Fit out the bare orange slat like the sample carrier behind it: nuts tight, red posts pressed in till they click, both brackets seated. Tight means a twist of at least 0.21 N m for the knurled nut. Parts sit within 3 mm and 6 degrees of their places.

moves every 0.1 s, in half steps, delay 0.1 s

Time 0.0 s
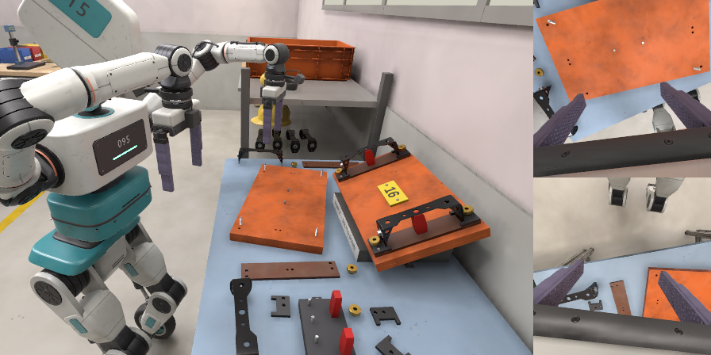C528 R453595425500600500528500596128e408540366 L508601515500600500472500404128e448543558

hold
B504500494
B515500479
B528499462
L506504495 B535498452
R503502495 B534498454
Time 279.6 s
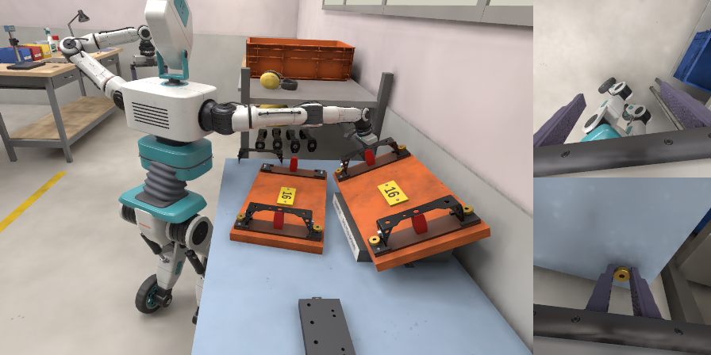C528 R630660588540591509478500598026e544588537 L367601640500600500585500553128e300551610

R494442500
R484420500500496500500e501456480
R472408501499494501500
R452412500499494501500
R435424499500494500500
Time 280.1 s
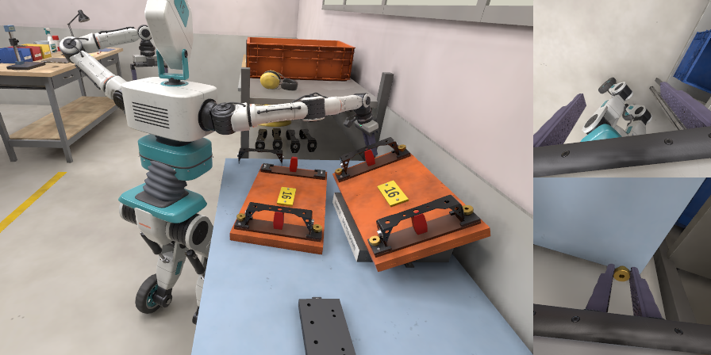C528 R625641589539591510474500597026e544578528 L366601640500600500585500553128e300551610

R419440499500494500500
R406456500500494503500
R399472501500492503500
R397484501499492501500
R395494502499492501500
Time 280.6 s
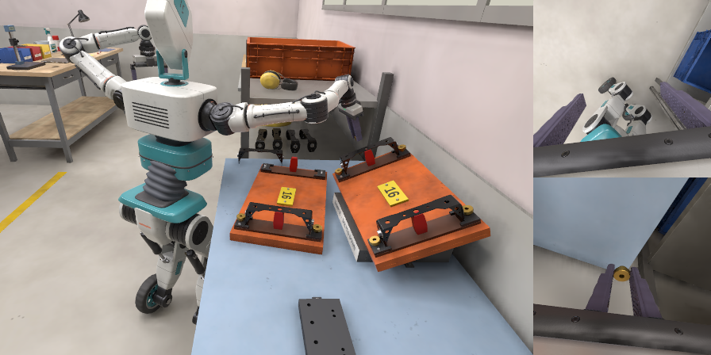C528 R601628588539591513468500595026e542577511 L366601640500600500585500553128e300551610

R395500502500492503500
R394502500500492503500
R394502500500492503500
R394502500500494503500
R394502500500494503500e498496494
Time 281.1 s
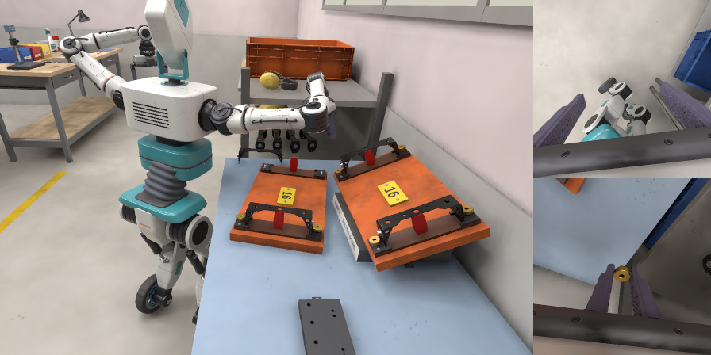C528 R572627589539591516461500592026e541581504 L366601640500600500585500553128e300551610

R394504500497494503500e500490500
R398506502499494501500e501488510
R413514502500494503500e501490510
R433520500
R459524499
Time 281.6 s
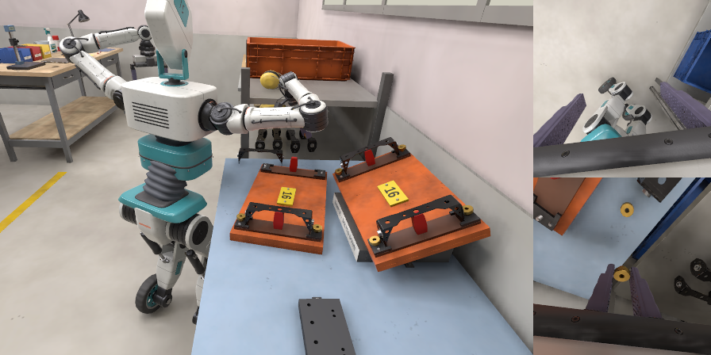C528 R546629589538591518457500590026e541578505 L366601640500600500585500553128e300551610

R480520502499498501500
R493512501
hold
hold
hold
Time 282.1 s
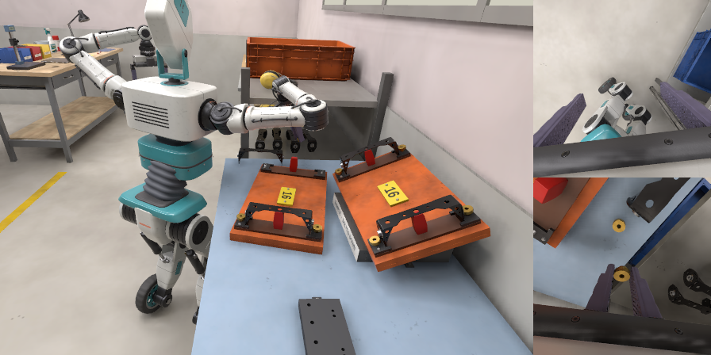C528 R542632589537591518456500590026e542579506 L366601640500600500585500553128e300551610

B500500496
B500500484
B500500467
R501500499 L503500500 B499500451
B499500441
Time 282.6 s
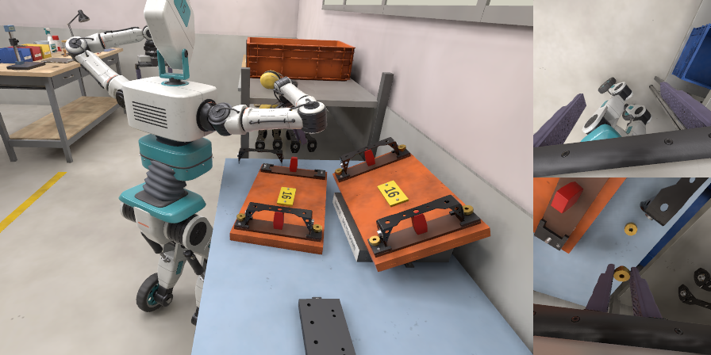C528 R546632576538591514464500593026e538579494 L376601644500600500589500545128e307550619

R500500497 B500500436
B500500436
B499500442
B499500452
B500500466
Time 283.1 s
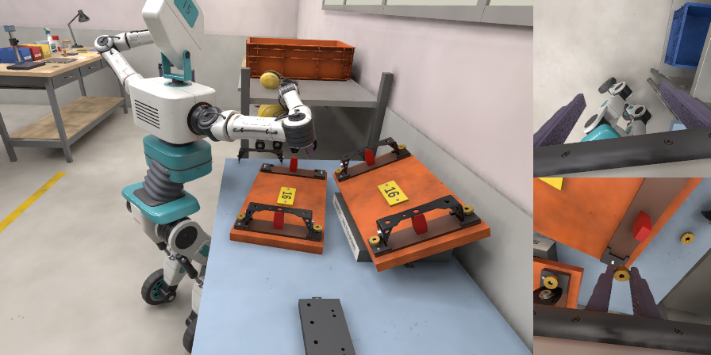C528 R550632544540591506486500599026e523579465 L399601648500600500597500524128e327550640

B500500483
R501500504 L499500501
hold
hold
R500500500
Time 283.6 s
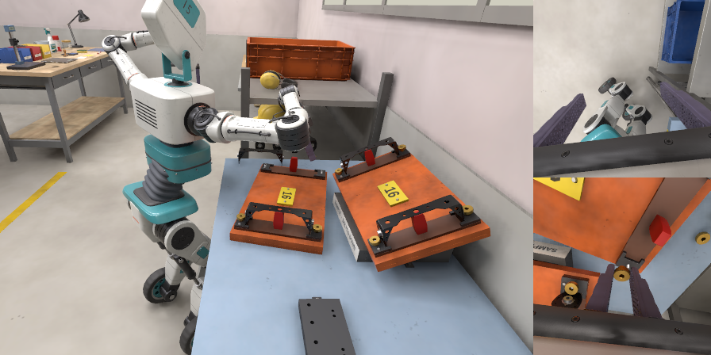C528 R550632540541591504489500599026e521578463 L402601648500600500598500521128e329550642

hold
hold
R508500503
R521502508500498500500
R537504515500492500500
R554504522500486500500
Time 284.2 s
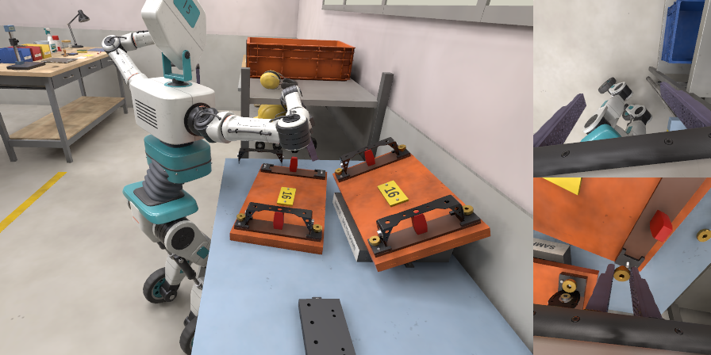C528 R554633542540591505486501599026e522578464 L402601648500600500598500521128e329550642

R569508527500480500500
R575512530501476499500
R565518525501480499500
R548524519500486497500
R528522513500490497500
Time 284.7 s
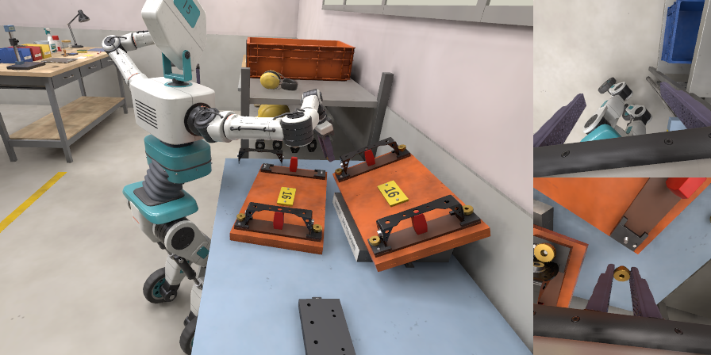C528 R572637548538592512469501595026e525578469 L402601648500600500598500521128e329551642

R510518505
R503510500
hold
hold
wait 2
R492502497
